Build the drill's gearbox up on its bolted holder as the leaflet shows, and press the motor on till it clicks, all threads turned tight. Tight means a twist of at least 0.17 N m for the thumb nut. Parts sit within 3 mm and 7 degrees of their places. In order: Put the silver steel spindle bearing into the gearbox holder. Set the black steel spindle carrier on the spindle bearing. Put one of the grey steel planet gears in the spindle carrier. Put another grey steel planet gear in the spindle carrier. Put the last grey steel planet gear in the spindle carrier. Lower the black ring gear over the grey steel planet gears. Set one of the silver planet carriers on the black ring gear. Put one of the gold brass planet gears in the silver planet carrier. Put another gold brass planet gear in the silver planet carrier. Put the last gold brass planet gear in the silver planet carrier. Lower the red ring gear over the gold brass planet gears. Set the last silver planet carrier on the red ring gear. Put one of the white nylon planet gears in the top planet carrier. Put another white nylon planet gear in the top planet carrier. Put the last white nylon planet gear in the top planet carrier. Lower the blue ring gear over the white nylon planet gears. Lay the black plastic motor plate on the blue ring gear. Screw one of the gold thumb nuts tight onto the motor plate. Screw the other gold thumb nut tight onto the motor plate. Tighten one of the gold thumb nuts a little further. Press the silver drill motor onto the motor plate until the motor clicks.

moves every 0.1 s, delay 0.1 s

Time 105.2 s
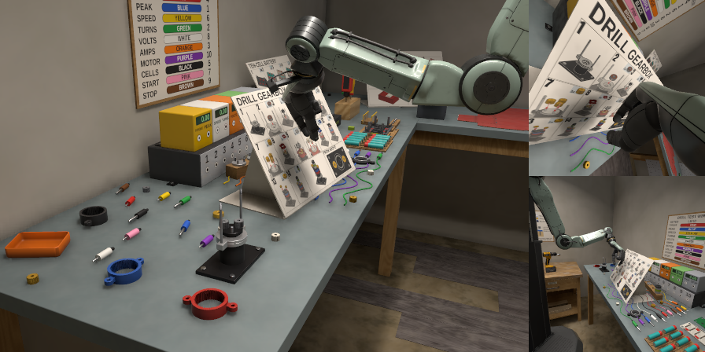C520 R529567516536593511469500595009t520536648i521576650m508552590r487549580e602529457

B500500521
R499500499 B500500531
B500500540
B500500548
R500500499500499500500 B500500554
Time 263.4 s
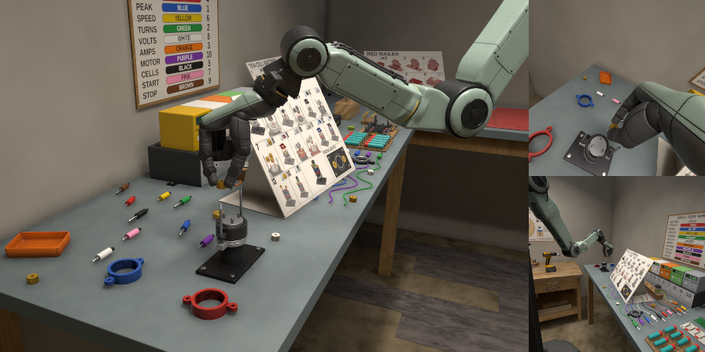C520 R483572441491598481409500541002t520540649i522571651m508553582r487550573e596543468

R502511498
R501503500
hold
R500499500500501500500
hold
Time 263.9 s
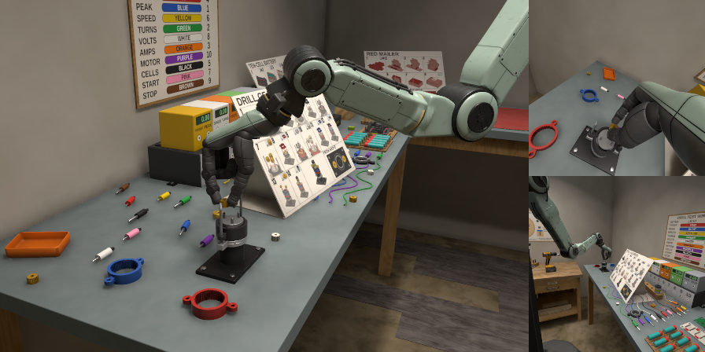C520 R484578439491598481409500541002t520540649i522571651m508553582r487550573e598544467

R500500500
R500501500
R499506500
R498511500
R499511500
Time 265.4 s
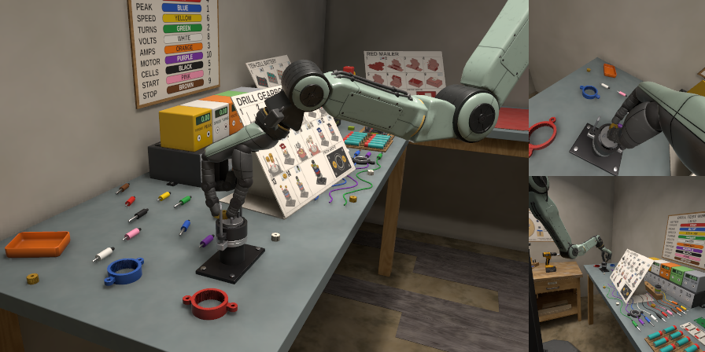C520 R483584439491598481409500541002t520540649i521571651m508553582r487550573e598545468

Rt500499500i500501500
Rt500499500i500501500
Rt500497500i500503500
Rt500495500i499505500m500500502r500500502
Rt500497499i499504499m500500503r500499504
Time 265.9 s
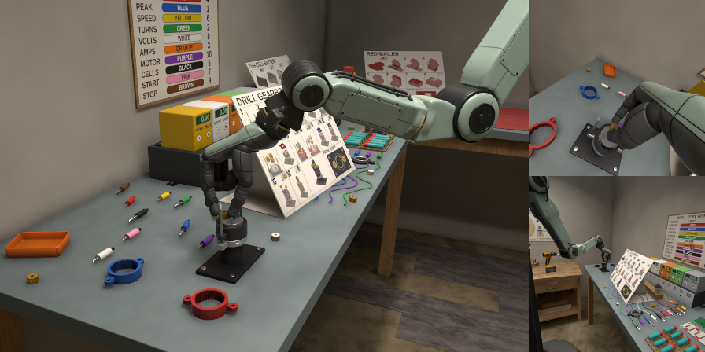C520 R483584439491598481409500541006t520538649i522573651m508553582r487550573e598545468

Rt500500499r500499505
Rm500500503r500499504
Rm500500503
R500498500
R500492500m500500503r500500501
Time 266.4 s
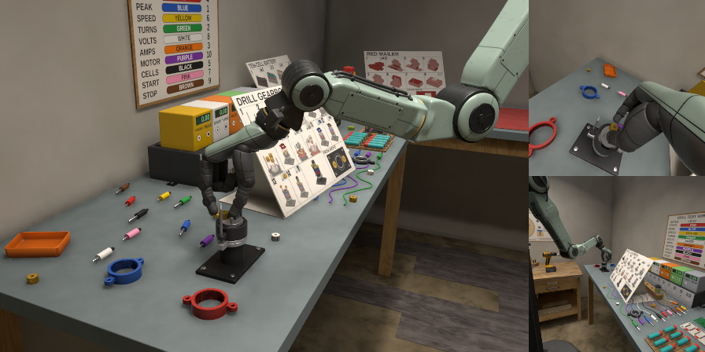C520 R483584439491598481409500541009t520536648i521577650m508552587r487548579e598545468

R502484501
R506478505501501500500
R511475511502502499500
R521477520504504498500
R531483529505506497500
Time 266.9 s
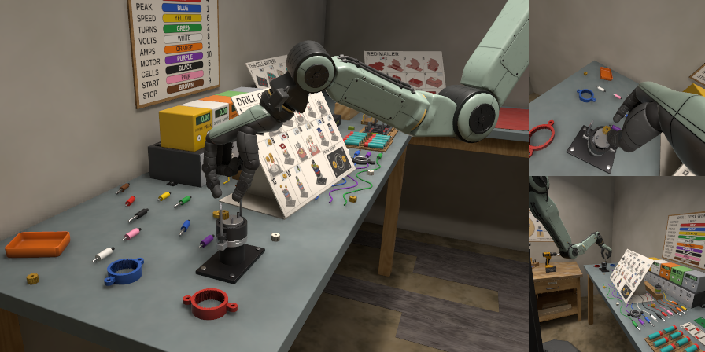C520 R487573443491598483410499544009t520536648i521577650m508552589r487548580e600546468

R536491534505507496500
R538497536506507496500
R538502537506508495500
R537506536506508495500
R538509536506508495500
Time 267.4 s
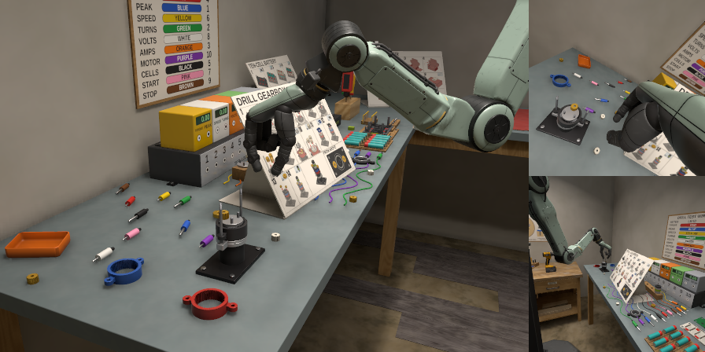C520 R505570460495600493416499554009t520536648i521577650m508552589r487548580e610551473

R538510537506508495500
R537511537506507495500
R537514536506507494500
R537516536506508494500
R536517535505508495500
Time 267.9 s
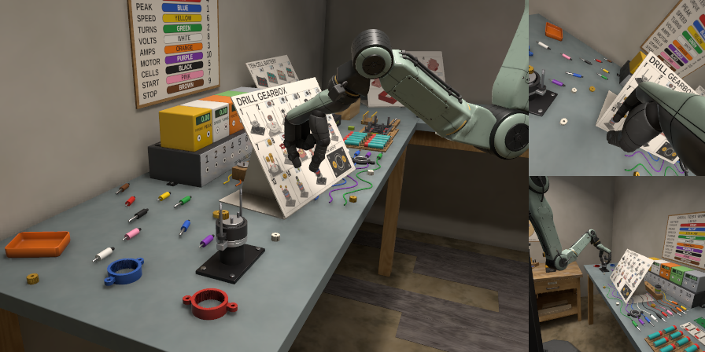C520 R526575481502600503425500566009t520536648i521577650m508552589r487548580e625557479

R536518535505508495500
R536519534505507495500
R535522534505507495500
R533524533504507495500
R529525529504506495500
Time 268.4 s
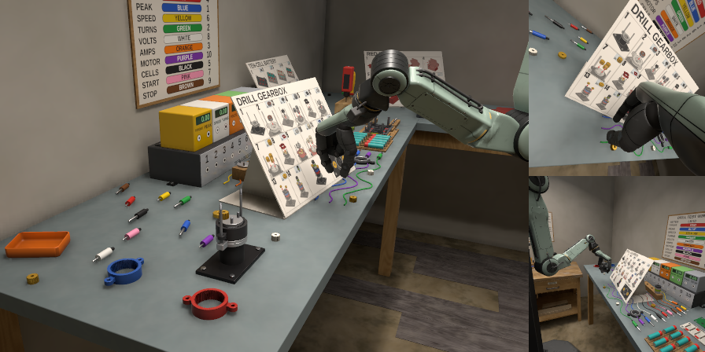C520 R546586501512599511435500576009t520536648i521577650m508552589r487548580e642559483

R525526524504505496500
R516523516503504497500
R509519509
R504511503
hold
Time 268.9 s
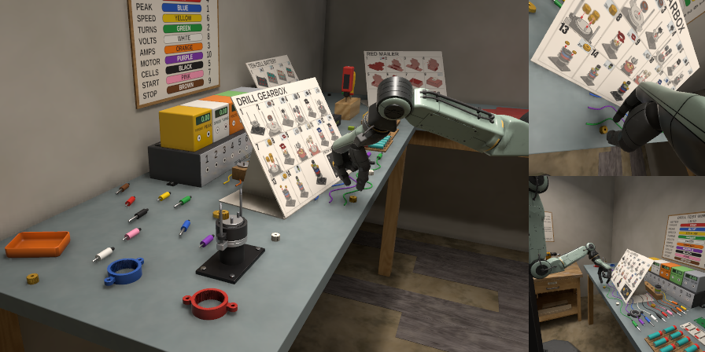C520 R558598512519597514441500581009t520536648i521577650m508552589r487548580e652559484

hold
hold
R499507500t500497500i500503500
R499514500500501500500
R500515500t500497500
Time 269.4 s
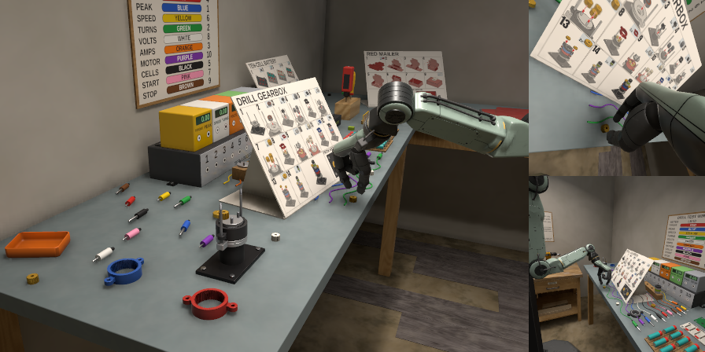C520 R558601513519597515441500581010t520536648i521577650m508552589r487548580e653559484

R500513500499500500500i499501500
R500508500
R500502500500500500500
hold
hold
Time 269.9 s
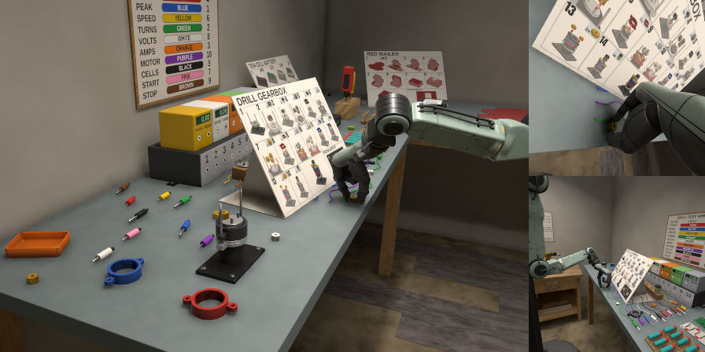C520 R558606512520597514442500581014t520533648i520579650m508552589r487548580e653559484

Rt500503500i500497500
Rt500504500i501496500
hold
Rt500503500i501495500
Rt500503500i500496500
Rt500503500i500495500
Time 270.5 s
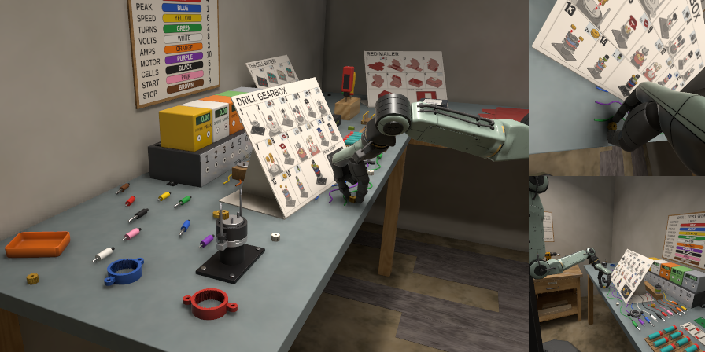C520 R558606513520597514442500581007t520538648i521575650m508552589r487548580e653559484

Rt500503500i501495500
Rt500503500i501495500
Rt499501500i500498499
Rt500502499i501495498m500500499r500500499
Rm500500496r500500497
Rt501504499r500500496
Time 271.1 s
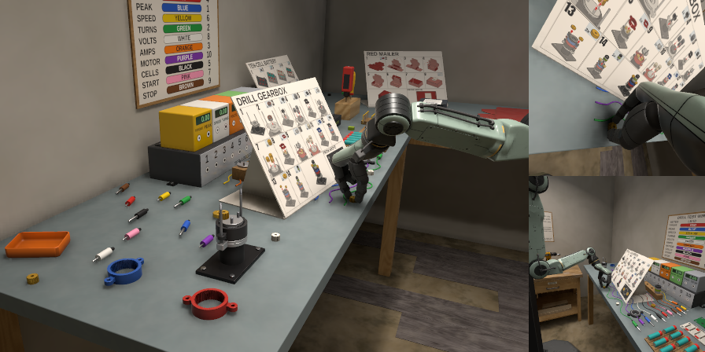C520 R558606513520597514442500581003t519539649i521572650m508553589r487548580e653559484

R500498500m500500496
R500494500m500500497r500501497
R499490500m500500497
R498488500r500501498
R494486497
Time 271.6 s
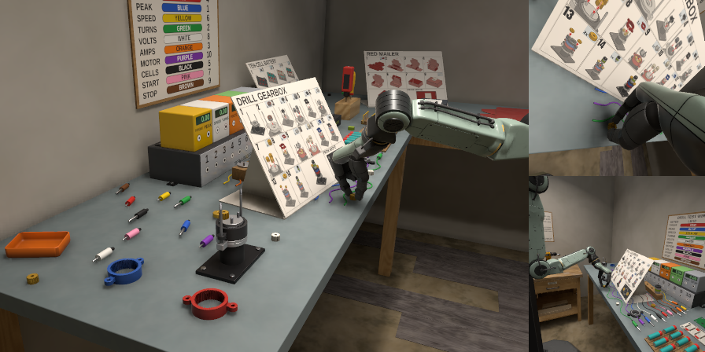C520 R558604512520597514442500581003t520540648i522571650m508553584r487549575e653559484

R488483493
R480479488
R472475482
R467474478
R465473476
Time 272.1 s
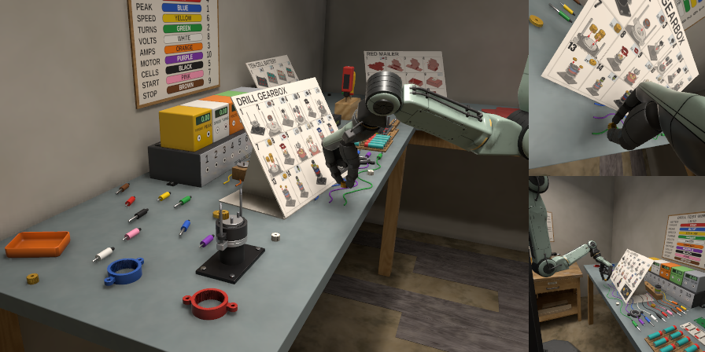C520 R549593507520597514442500581003t520540648i522571650m508553583r487550574e642559483

R465474474
R465475473
R465476472
R466477471
R467478469
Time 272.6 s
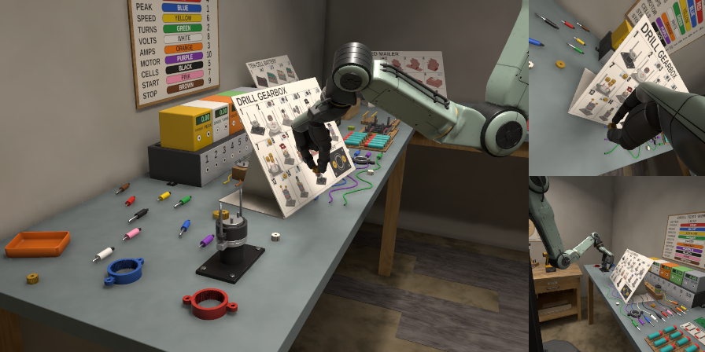C520 R528577490520597514442500581003t520540648i522571650m508553583r487550574e613553476

R467479467
R468480466
R469481465
R469484463
R470486462
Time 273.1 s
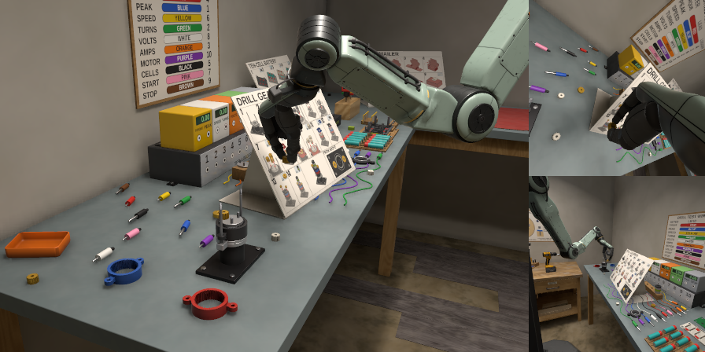C520 R511567473520597514442500582003t520540648i522571650m508553583r487550574e596544467

R471489460
R472494459
R475501460
R477508462
R482518468
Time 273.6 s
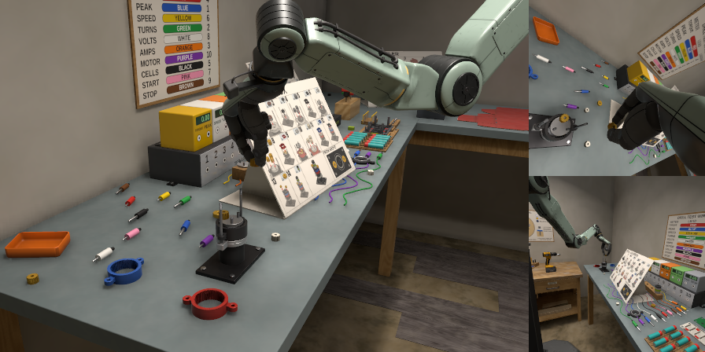C520 R496563451521597514442500582003t520540648i522571650m508553583r487550574e581528454

R487526477
R493528486
R497524494
R499517499
R500508500
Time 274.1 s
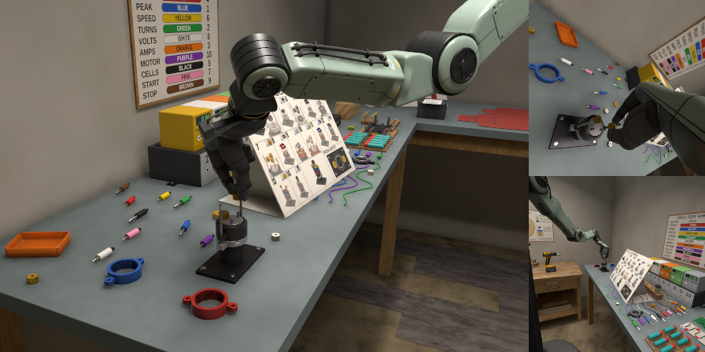C520 R489577439521597514442500582003t520540648i522571650m508553583r487550574e576519447

hold
hold
hold
R501506501
R502511501500499501500
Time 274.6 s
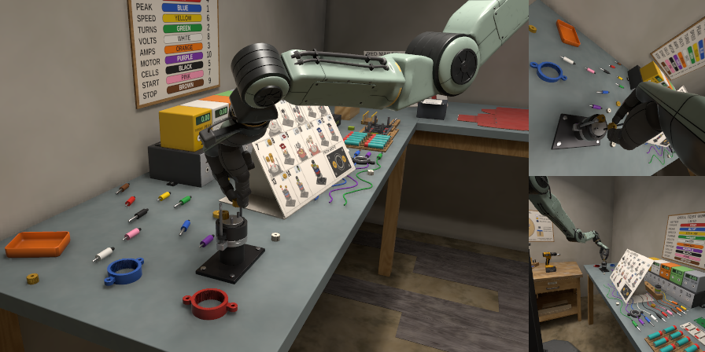C520 R489578439520597514442500581003t520540648i522571650m508553583r487550574e576520447

R501511501
R500508500
R500505500
R501505500
hold
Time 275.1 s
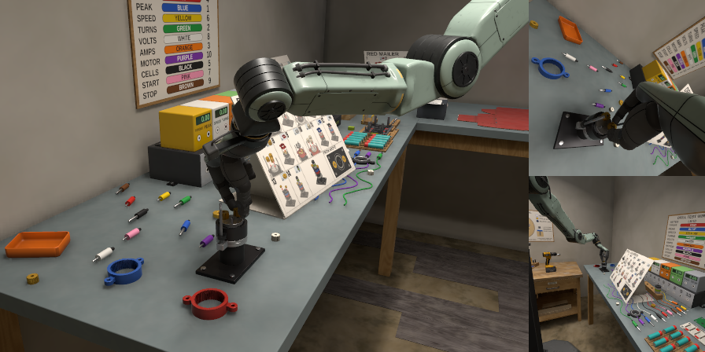C520 R490583439519597514441500581003t520540648i522571650m508553583r487550574e577521448

hold
hold
Rt500502500i500498500
Rt499500500i500499500
Rt500499500i500501500
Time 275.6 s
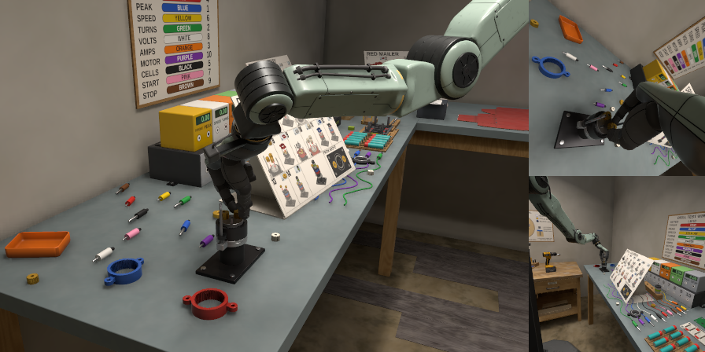C520 R490583439519597514441500581003t520540648i522572650m508553583r487550574e577521448

hold
Rt500499500i500501500
Rt500498500i500502500
hold
Ri499502500m500500502r500500501
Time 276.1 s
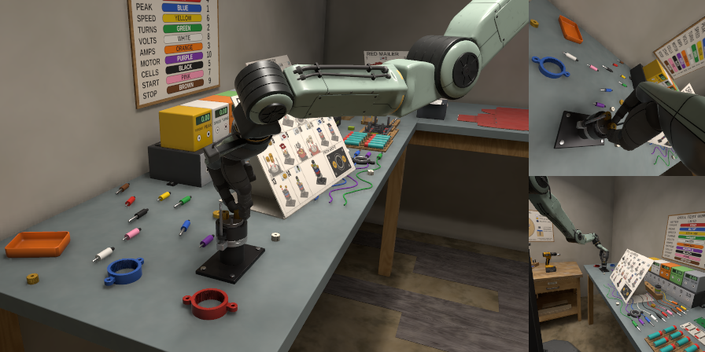C520 R490583439519597514441500581006t520538649i522573650m508553583r487550574e577521448

Ri499502500m500500503r500499504
Rm500499504r500499505
R500497500t500499500m500499504
R500491500i500501500m499500503r500500502
R500485500m499501502r500500501
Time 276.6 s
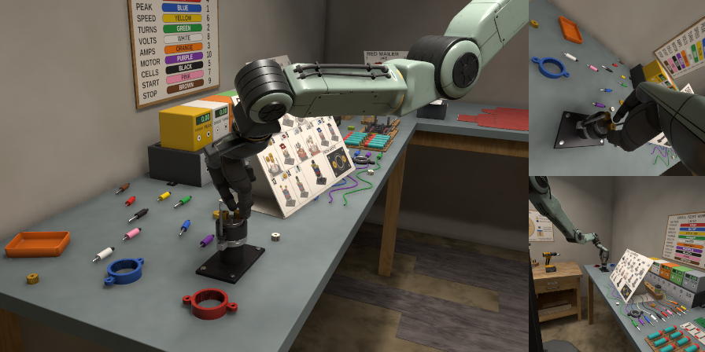C520 R490582439519597514441500581008t520537649i521576650m508552587r487549578e577521448

R501480500m500501502r500500501
R501476500
R500473500m500500501
R500475500
R500480500
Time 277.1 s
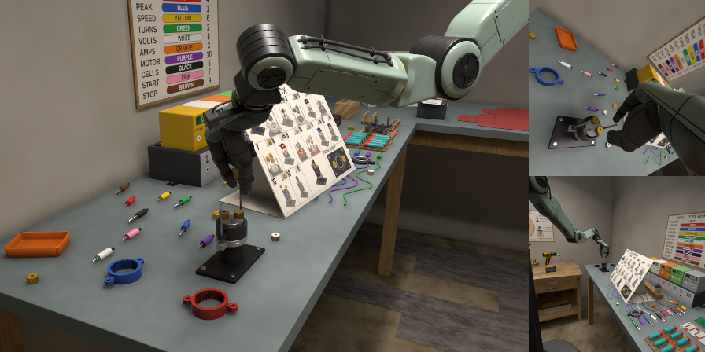C520 R490570439518597514441500581009t520536649i521577650m508552590r487549579e577521448

R500488500
R500495500
hold
hold
hold
B500500506
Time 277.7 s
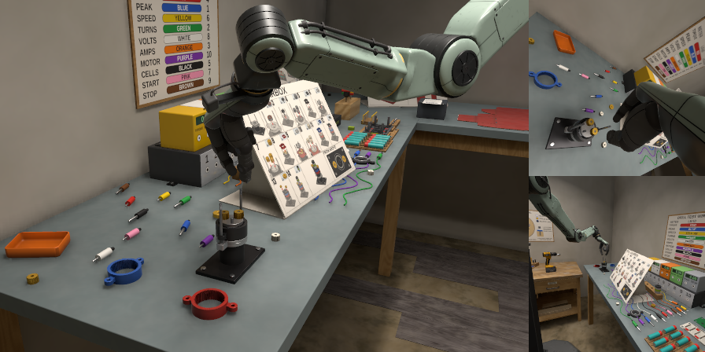C520 R490565439519597514441500581009t520536649i521577650m508552590r487549579e577520447

B500500515
B500500526
B500500536
R501500498 B500500545
B500500552
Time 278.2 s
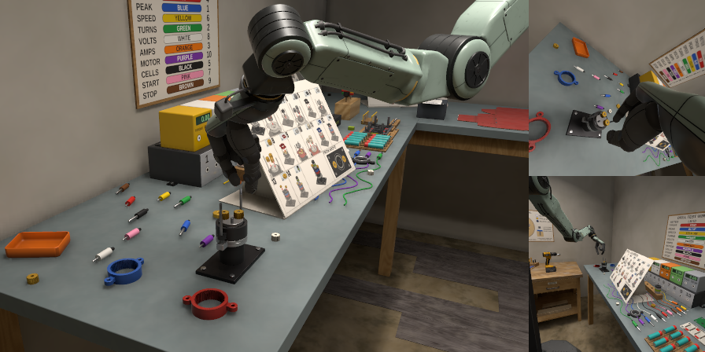C520 R493566424518597516434500575009t520536649i521577650m508552590r487549579e578520441

B500500557
B500500560
B500500561
B500500560
B500500557
